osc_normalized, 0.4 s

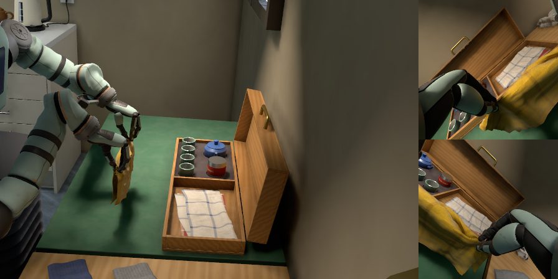R 454 -119 951, 17 11 -98, 99 0 17, 0, tips 13 28 106, 18 41 105, 3 41 107. L 454 56 952, 17 -11 -98, -99 0 -17, 0, tips 10 -30 105, 15 -41 105, 4 -40 105. Base. Camera 630 -1145 1483, 3 92 -40, 100 0 8

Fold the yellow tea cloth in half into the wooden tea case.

[-0.328, -0.002, -0.089, -0.003, 0.114, 0.001, 1.00, 0.000, 0.000, 0.000, 0.000, 0.000, 0.000, 0.000, 0.000, 0.000, -0.323, -0.002, -0.094, 0.004, 0.123, -0.001, 1.00, 0.000, 0.000, 0.000, 0.000, 0.000, 0.000, 0.000, 0.000, 0.000, 0.000, 0.000, 0.000]
